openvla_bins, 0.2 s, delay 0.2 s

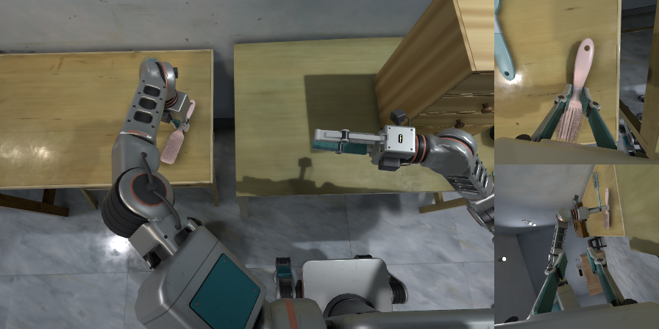R 169 -54 658, -98 -11 17, 14 29 95, 45. L -215 -129 945, 0 28 96, 95 30 -9, 21. Camera 1649, 0 -27 -96

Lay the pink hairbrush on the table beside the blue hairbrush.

128 128 128 128 128 128 79 128 129 132 128 128 128 0
